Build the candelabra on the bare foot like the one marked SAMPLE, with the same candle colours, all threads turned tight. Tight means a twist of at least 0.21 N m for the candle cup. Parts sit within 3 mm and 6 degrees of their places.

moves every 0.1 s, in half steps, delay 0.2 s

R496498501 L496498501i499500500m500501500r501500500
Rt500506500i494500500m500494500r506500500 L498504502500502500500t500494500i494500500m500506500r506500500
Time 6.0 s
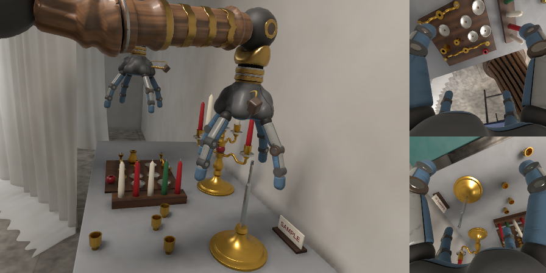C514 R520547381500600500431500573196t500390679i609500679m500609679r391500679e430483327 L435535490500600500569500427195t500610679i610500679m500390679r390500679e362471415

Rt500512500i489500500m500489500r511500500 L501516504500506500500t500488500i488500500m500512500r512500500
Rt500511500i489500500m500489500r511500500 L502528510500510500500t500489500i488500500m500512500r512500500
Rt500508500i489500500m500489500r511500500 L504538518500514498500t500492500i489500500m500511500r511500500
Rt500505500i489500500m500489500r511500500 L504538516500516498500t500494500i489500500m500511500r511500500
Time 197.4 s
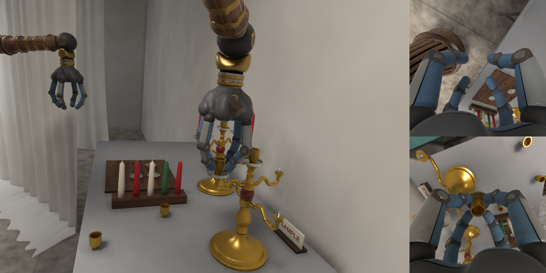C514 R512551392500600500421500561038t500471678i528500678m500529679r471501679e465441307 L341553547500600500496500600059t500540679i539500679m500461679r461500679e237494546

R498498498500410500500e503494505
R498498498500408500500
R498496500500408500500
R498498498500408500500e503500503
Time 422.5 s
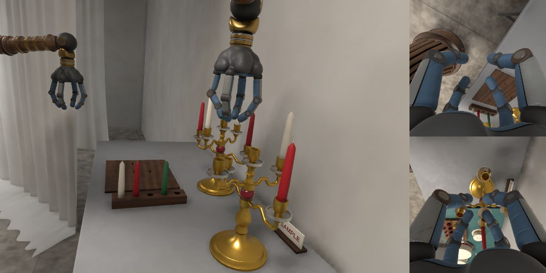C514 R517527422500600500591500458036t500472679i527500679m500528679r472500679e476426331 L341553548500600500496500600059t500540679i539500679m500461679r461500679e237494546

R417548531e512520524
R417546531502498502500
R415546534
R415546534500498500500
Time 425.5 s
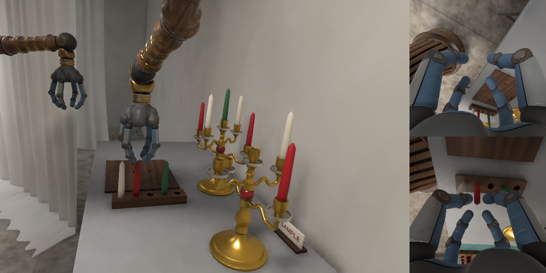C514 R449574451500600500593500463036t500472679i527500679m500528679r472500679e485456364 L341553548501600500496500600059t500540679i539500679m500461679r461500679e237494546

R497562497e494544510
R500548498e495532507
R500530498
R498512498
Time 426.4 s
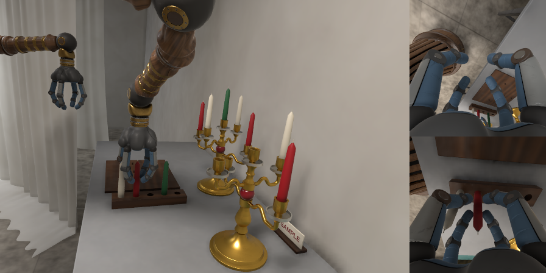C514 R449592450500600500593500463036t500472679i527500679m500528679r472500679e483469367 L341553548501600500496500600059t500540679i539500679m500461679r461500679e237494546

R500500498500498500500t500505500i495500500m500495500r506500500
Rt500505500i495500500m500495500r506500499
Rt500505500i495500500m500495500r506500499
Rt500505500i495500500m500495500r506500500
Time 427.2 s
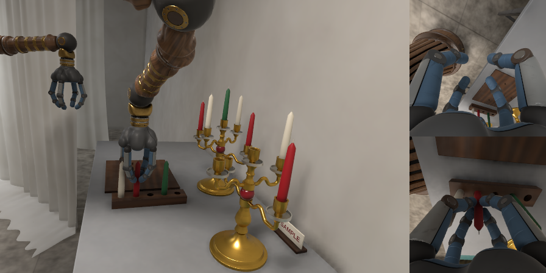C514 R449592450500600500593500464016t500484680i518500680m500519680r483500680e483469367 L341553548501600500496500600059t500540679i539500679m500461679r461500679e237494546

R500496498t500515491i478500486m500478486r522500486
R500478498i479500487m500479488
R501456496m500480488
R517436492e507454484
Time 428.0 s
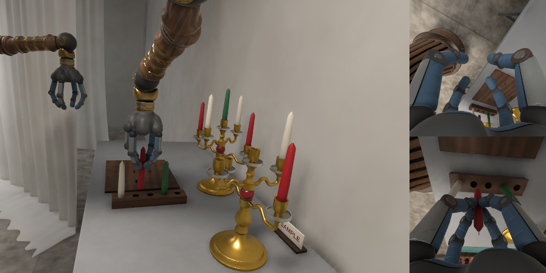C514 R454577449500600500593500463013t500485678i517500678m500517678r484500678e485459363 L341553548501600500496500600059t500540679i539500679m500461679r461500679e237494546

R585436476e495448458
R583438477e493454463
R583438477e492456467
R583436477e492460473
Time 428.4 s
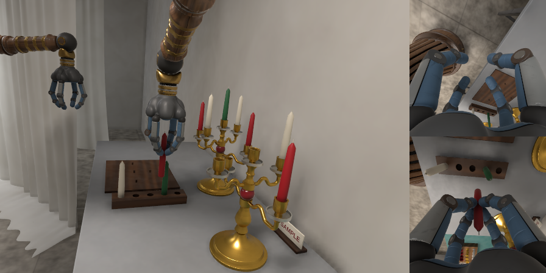C514 R473562444500600500593500463013t500485678i517500678m500517678r484500678e484446353 L341553548500600500496500600059t500540679i539500679m500461679r461500679e237494546

R583436477e492464473
R583438477e491466479
R583438477e493472485
R585438476e493474489
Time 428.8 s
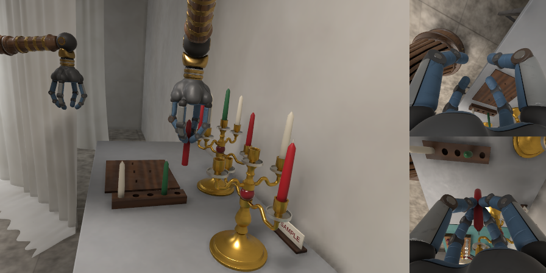C514 R491548439500600500593500463013t500485678i517500678m500517678r484500678e482436345 L341553548500600500496500600059t500540679i539500679m500461679r461500679e237494546

R585442478
R585452476
R581466477
R559492480
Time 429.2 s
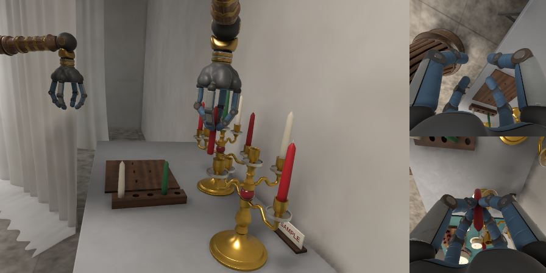C514 R511535434500600500593500463013t500485678i517500678m500517678r484500678e480430341 L341553548500600500496500600059t500540679i539500679m500461679r461500679e237494546

R536512488e505510511
R515512494
hold
hold
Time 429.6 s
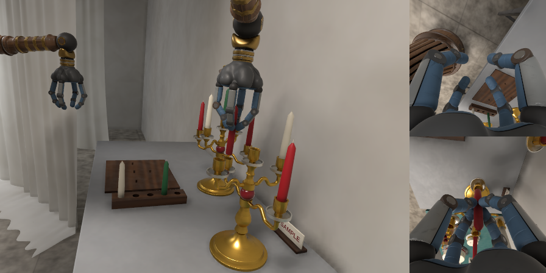C514 R523534430499600500593501463013t500485678i517500678m500517678r484500678e480431340 L341553548500600500496500600059t500540679i539500679m500461679r461500679e237494546

hold
hold
hold
Ri479501487m499480488r521499487
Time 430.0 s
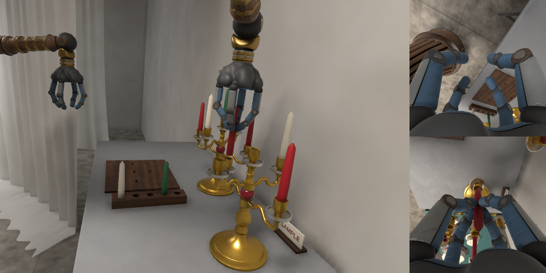C514 R523535430500600500593500463013t500485678i517500678m500517678r484500678e480431341 L341553548500600500496500600059t500540679i539500679m500461679r461500679e237494546

hold
R496498499
hold
hold
hold
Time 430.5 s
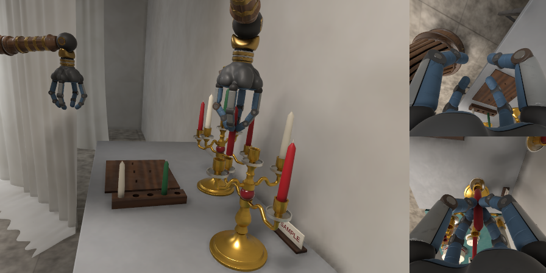C514 R522535431500600500593500463013t500485678i517500678m500517678r484500678e480431341 L341553548500600500496500600059t500540679i539500679m500461679r461500679e237494546

R496510501500500498500
R494520501
R496524501500500498500
R498524500
R498526498
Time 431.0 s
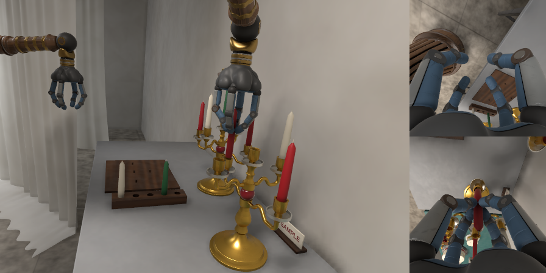C514 R522537431501600499593499463013t500485678i517500678m500517678r484500678e480432341 L341553548500600500496500600059t500540679i539500679m500461679r461500679e237494546

R498524498
R498512498
R498502498
hold
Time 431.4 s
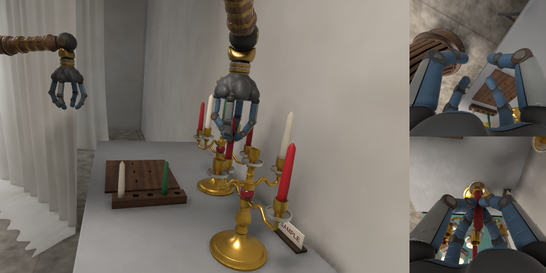C514 R522543431501600499593499463013t500485678i517500678m499517678r484500678e481436342 L341553548500600500496500600059t500540679i539500679m500461679r461500679e237494546

hold
Rt500507496i489501494m500490494r511500494
R498498498t500501500i499500500m500499500r501500500
R498496498t500499500i501500500m500501500r499500500
R498492498t500498500i501500500m500501500r499500500
R498476498t500498499i502500499m500502499r498500499e498484502
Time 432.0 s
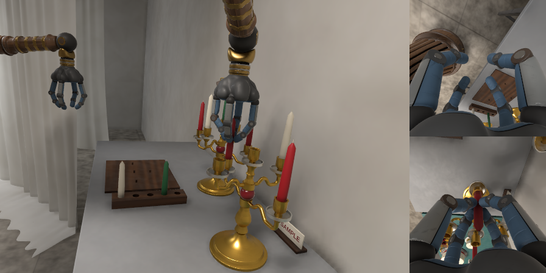C514 R522543431501600499593499463014t500484678i517500678m500518678r484500678e481436342 L341553548500600500496500600059t500540679i539500679m500461679r461500679e237494546

R500454498t500498499i502500499m500502499r498500499e496470499
R498428498t500491500i509500500m500508500r491500500e493460497
R493414497i508500501e491454496
R481424496500498500500r493500501
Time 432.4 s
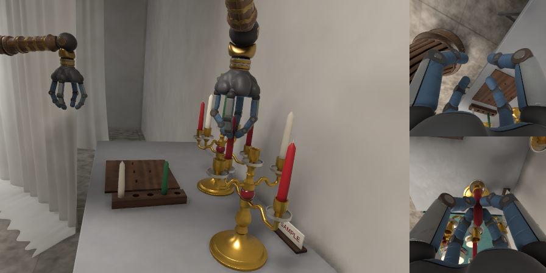C514 R522538431501600499593498463019t500481678i520500678m499520678r481500678e480433341 L341553548500600500496500600059t500540679i539500679m500461679r461500679e237494546

R464448496
R440480497500496502500
R419508504500494502500
R410530508e500498502
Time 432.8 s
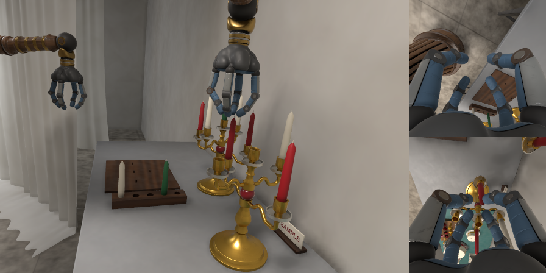C514 R518523430502600499593498464035t500473678i527500679m499527678r473500679e478423338 L341553548500600500496500600059t500540679i539500679m500461679r461500679e237494546

R407542513500496500500
R406548518500494502500
R407550517500494502500
R409550517500496502500e513520530
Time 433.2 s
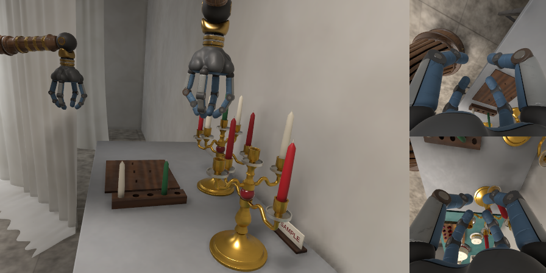C514 R499528432502600500595498467035t500473678i527500679m499527678r473500679e477422336 L341553548500600500496500600059t500540679i539500679m500461679r461500679e237494546

R409550517500496502500
R409550517500494502500t500499500
R407550515
R407548515500496500500e516536544
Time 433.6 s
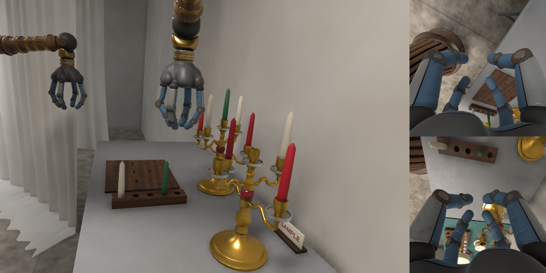C514 R479540437501600500596499471035t500473678i527500679m499527678r473500679e480427341 L341553548500600500496500600059t500540679i539500679m500461679r461500679e237494546

R409548517500494500500e516538550
R410548519500494502500e514544554
R410550519500496502500e513552557
R414554518502496502500e509558559 Le507500503
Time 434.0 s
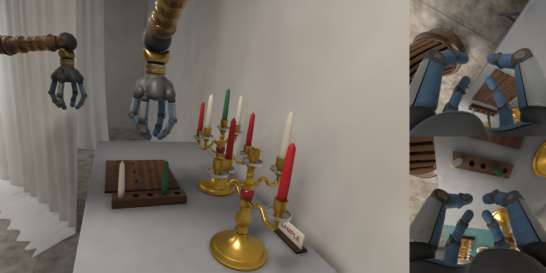C514 R459551441501600499597499475036t500472678i527500679m499527678r473500679e483435351 L341553548500600500496500600059t500540679i539500679m500461679r461500679e237494546

R424558515502494502500
R447552510
R472542504500498500500
R490524500
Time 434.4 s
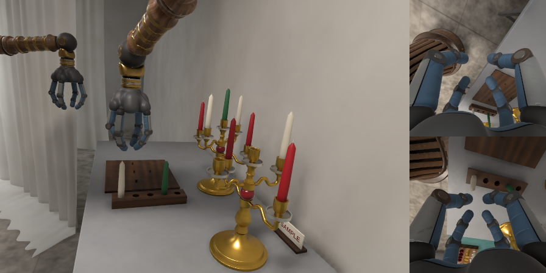C514 R440564446500600500598500479036t500472678i527500679m499527678r473500679e485448363 L341553548500600500496500600059t500540679i539500679m500461679r461500679e237494546

hold
hold
hold
hold
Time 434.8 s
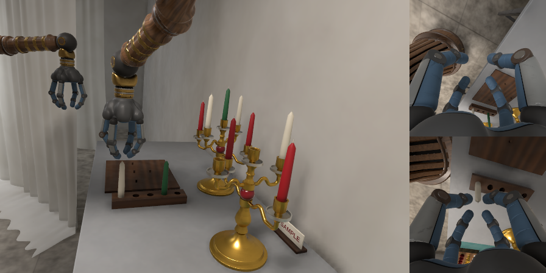C514 R436570447500600500598500479036t500472678i527500679m499527678r473500679e485454367 L341553548500600500496500600059t500540679i539500679m500461679r461500679e237494546

R502512498
R501530496e499516506
R499550496e498530511
R502566498e496544511
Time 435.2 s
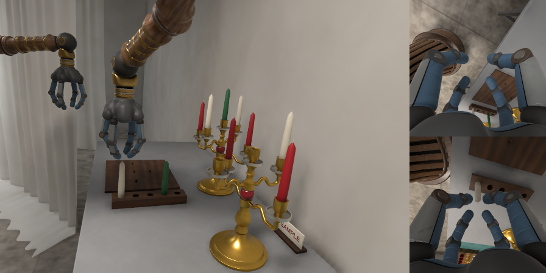C514 R437571447500600500598500479036t500472678i527500679m499527678r473500679e485455366 L341553548501600500496500600059t500540679i539500679m500461679r461500679e237494546

R501570496
R501562496
R499546496
R497530497
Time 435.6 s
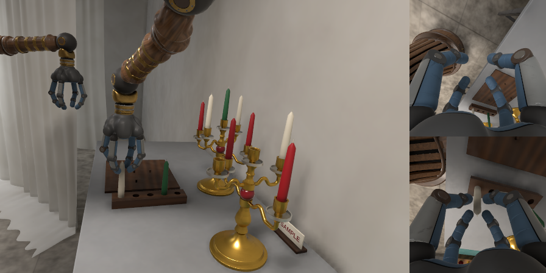C514 R437584446500600500598500479036t500472678i527500679m499527678r473500679e484463368 L341553548500600500496500600059t500540679i539500679m500461679r461500679e237494546

R500514498
hold
hold
hold
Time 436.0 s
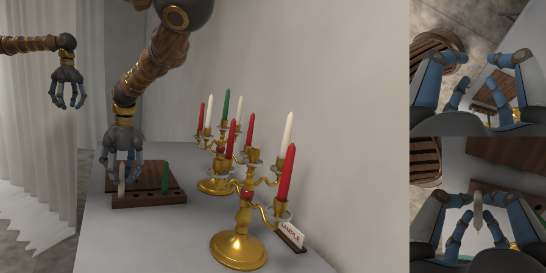C514 R437592446500600500598500479036t500472678i527500679m499527678r473500679e483470368 L341553548501600500496500600059t500540679i539500679m500461679r461500679e237494546

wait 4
Rt500504500i495500500m501496500r505500500
R500498498500498500500
Rt500504501i495500500m500496500r505500500
Rt500504501i494500500m500495500r505500500
R500500498t500504500i494500500r505500500
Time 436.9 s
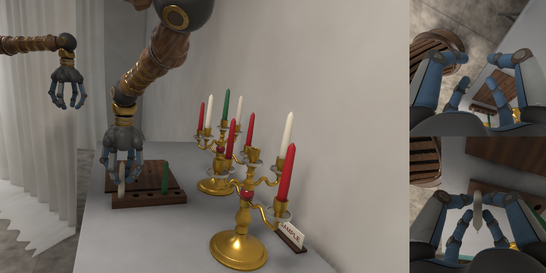C514 R437592446500600500598500480030t500475678i524500679m500525679r476500679e483469368 L341553548500600500496500600059t500540679i539500679m500461679r461500679e237494546

R500500498500498500500t500506500i494500500m500495500r505500500
Rt500505500i494500500m500495500r506500500e502494508
Rt500505500i498500499m500495500r501500500
R500500498500502500500t500500499m500495500
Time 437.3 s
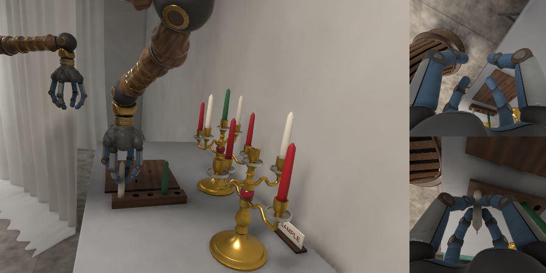C514 R437592446500600500598500481021t500480679i518500680m500520679r481500679e483469369 L341553548500600500496500600059t500540679i539500679m500461679r461500679e237494546

Rt500505497i492500496m500495497r508500496
Rt500511494i483500491m500487492r517500491
R500496498t500516491i476500487m500480487r524500486
R500478498t500516491i476499486m500479487r524499486
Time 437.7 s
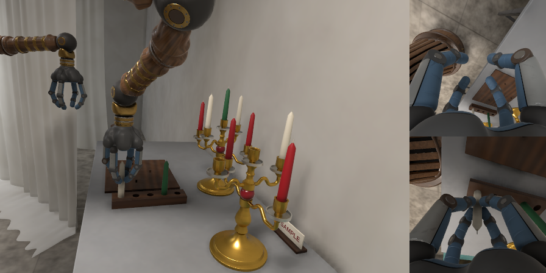C514 R437592446500600500598500480016t500482679i517500679m500517680r482500680e484469369 L341553548501600500496500600059t500540679i539500679m500461679r461500679e237494546

R501458496m500479487
R512440489e507452484
R528430477500502500500e506436472
R545432465e504430446
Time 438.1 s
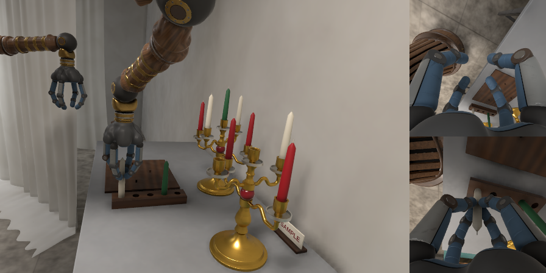C514 R437587446500600500598500480013t500484679i516501679m500516679r483501679e484466368 L341553548500600500496500600059t500540679i539500679m500461679r461500679e237494546

R559438454e498430431
R568440447e492426430 Le505500503
R570440447e488426429
R568440449e483428434
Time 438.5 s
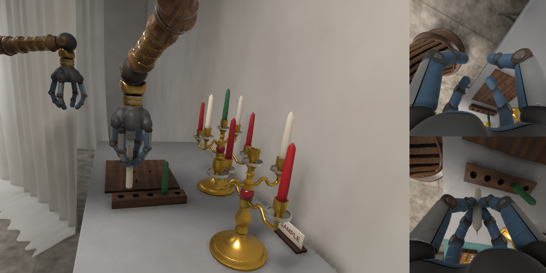C514 R447572439500600500598500480013t500484679i516501679m500516678r483501679e485451356 L341553548501600500496500600059t500540679i539500679m500461679r461500679e237494546

R568438449e478432439
R566438450e476436438
R566438450e472440441
R566440450e470446449
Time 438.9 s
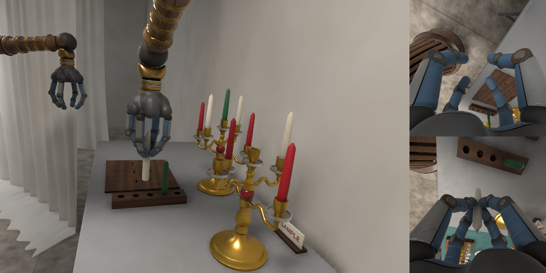C514 R462559427500600500598500480013t500484679i516501679m500516678r483501679e480434340 L341553548501600500496500600059t500540679i539500679m500461679r461500679e237494546

R566440450e468450452
R568438449e469456454
R566438450e467458456
R566438450e470474458
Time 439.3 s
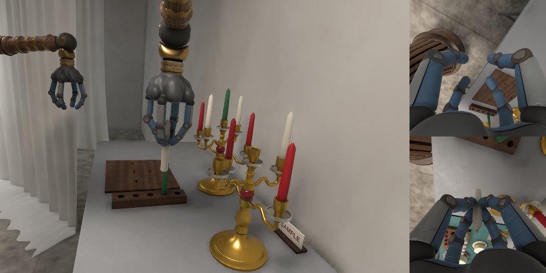C514 R477545417500600500598500480013t500484679i516501679m500516678r483501679e473421327 L341553548500600500496500600059t500540679i539500679m500461679r461500679e237494546

R565438450e471504447
R566438450e475508454
R566442450e476492467
R568452449e483490479
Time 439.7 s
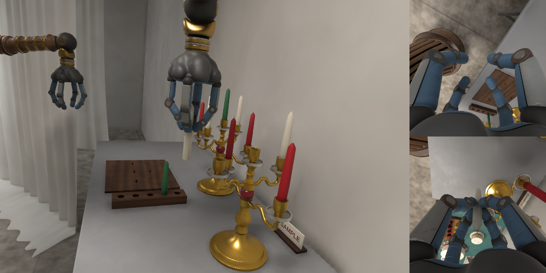C514 R492531405500600500598500480013t500484679i516501679m500516678r483501679e465416315 L341553548501600500496500600059t500540679i539500679m500461679r461500679e237494546

R565468454e491496488
R547492465
R528512479
R510514491
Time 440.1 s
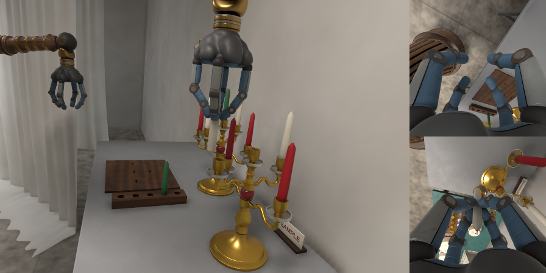C514 R508521394499600500598501480013t500484679i516501679m500516678r483501679e460414308 L341553548500600500496500600059t500540679i539500679m500461679r461500679e237494546

Ri477498487r523498486
hold
hold
hold
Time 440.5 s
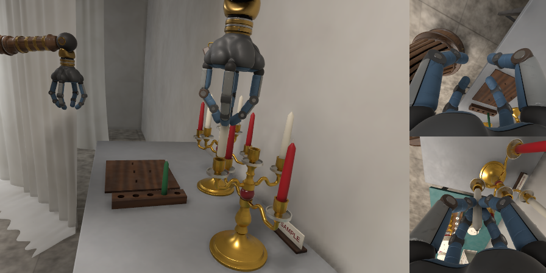C514 R512523391499600500598501480013t500484679i516501679m500516678r483501679e461416308 L341553547500600500496500600059t500540679i539500679m500461679r461500679e237494546

hold
hold
R496498501
hold
Ri477498486m499479486
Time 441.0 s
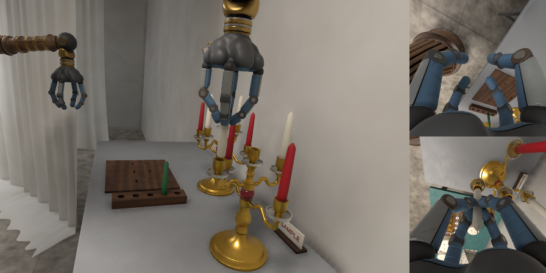C514 R512523392500600500598500480013t500484679i516501679m500516678r483501679e461416308 L341553548500600500496500600059t500540679i539500679m500461679r461500679e237494546

hold
hold
R498508498
R498520498502500500500
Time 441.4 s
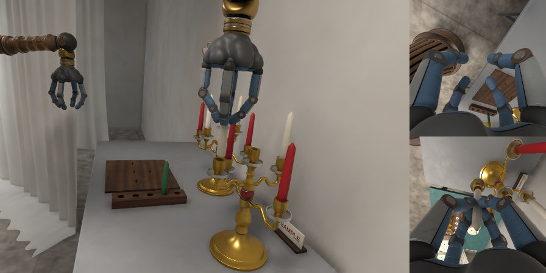C514 R512523392500600500598500480013t500483679i515500679m500516678r483500679e461416308 L341553548500600500496500600059t500540679i539500679m500461679r461500679e237494546

R498524498
R498524498
R498524498
R498522498e508510508
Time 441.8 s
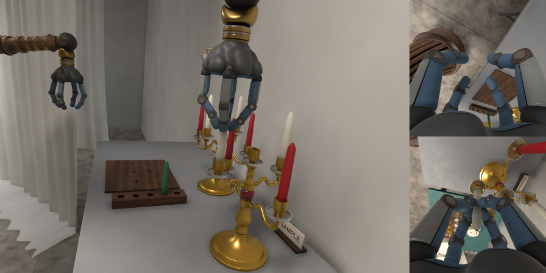C514 R512528392500600501598500480013t500483679i515500679m500516678r483500679e461419307 L341553548500600500496500600059t500540679i539500679m500461679r461500679e237494546

R498512498
hold
R496500499
hold
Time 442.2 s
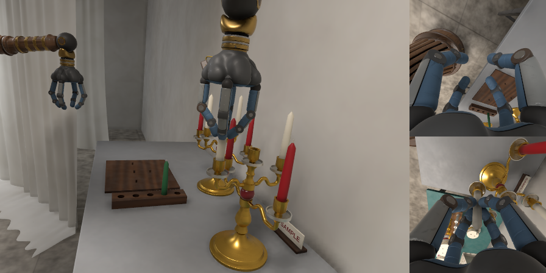C514 R512532392500600501598500480013t500483679i515500679m500516678r483500679e462421308 L341553548500600500496500600059t500540679i539500679m500461679r461500679e237494546

Rt500511494i483498490m500484491r518498490
Rt500504498i494499497m500495497r506499497
R500498498t500499500i501500500m500501500r499500500
Rt500499500i501500500m500501500r499500500
R498494498t500498500i501500500m500501500r499500500
R496476499t500498499i502500499m500502499r498500499
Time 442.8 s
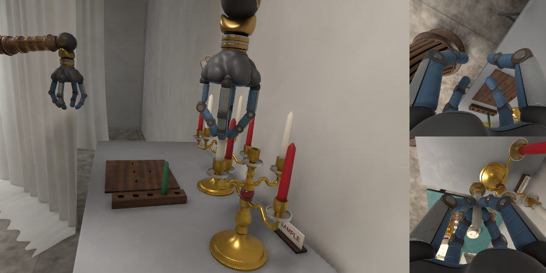C514 R511531392500600501598500480016t500482679i517500680m500517679r482500680e462421308 L341553548500600500496500600059t500540679i539500679m500461679r461500679e237494546

R498454500t500495499i507500499m500505499r495500499
R498430500t500492500i511500499m500509500r491500499e488460501
R494416501i509500500r493500500
R488426511m500505501e494484499
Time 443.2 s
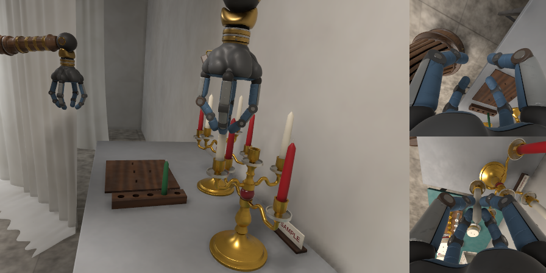C514 R512527392500600501598500480021t500479678i519500679m500520678r479500679e461419307 L341553547500600500496500600059t500540679i539500679m500461679r461500679e237494546

R479452525e504510501
R469490544e519516518
R460520560e531516536
R456542569e539522546
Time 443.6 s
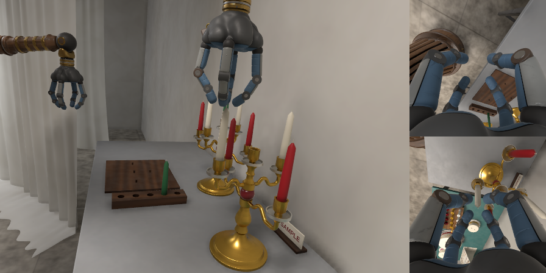C514 R509512394500600501598500479035t500472679i528500679m500527678r473500679e459414307 L341553548500600500496500600059t500540679i539500679m500461679r461500679e237494546

R455554572e543528552
R454560570e542530556
R454562568
R454560570
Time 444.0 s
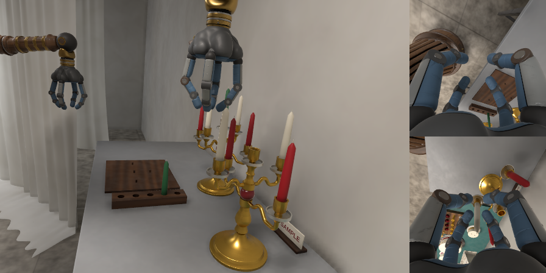C514 R501520409500600500598500479035t500472679i528500679m500527679r472500679e466418316 L341553548500600500496500600059t500540679i539500679m500461679r461500679e237494546

R456560568
R456562568e537542572
R456564569e534540578
R456562569
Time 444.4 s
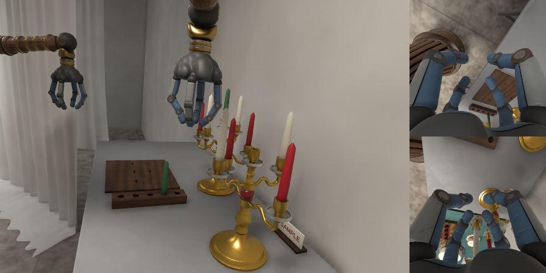C514 R491534425500600500598500479035t500472679i528500679m500527679r472500679e475426328 L341553548500600500496500600059t500540679i539500679m500461679r461500679e237494546

R456562569
R458560569
R458562567500500500500e519548584
R459564563
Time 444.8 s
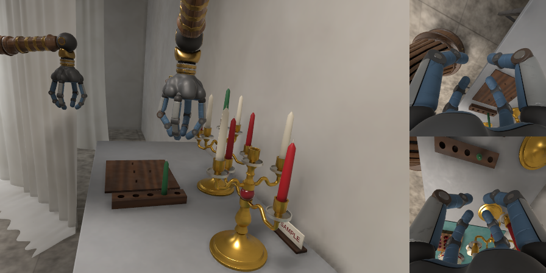C514 R482549441500600500598500479035t500472679i528500679m500527679r472500679e482437345 L341553548500600500496500600059t500540679i539500679m500461679r461500679e237494546

R463566556
R476556538
R488542517
R495522503
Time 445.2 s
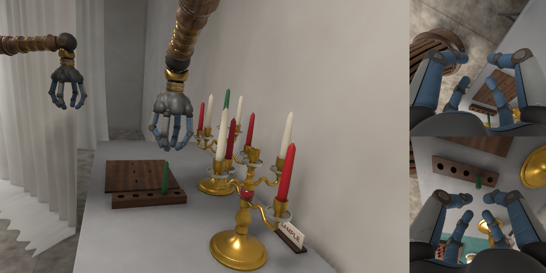C514 R474564456499600499598501479035t500472679i528500679m500527679r472500679e485448362 L341553548500600500496500600059t500540679i539500679m500461679r461500679e237494546

hold
hold
hold
hold
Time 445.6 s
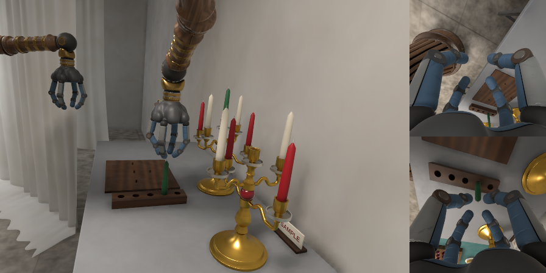C514 R472570458500600500598500479035t500472679i528500679m500527679r472500679e485453365 L341553548500600500496500600059t500540679i539500679m500461679r461500679e237494546

hold
R502500498
hold
hold
R499498496
